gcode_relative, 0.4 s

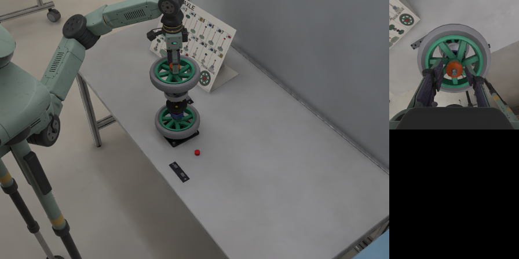R 687 -192 354, 0 0 -100, -72 -70 0, 49. Base. Camera -209 -959 1334, 53 40 -75, 60 -80 0

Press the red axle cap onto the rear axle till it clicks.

G91 G1 X-19.1 Y19.6 Z25.1
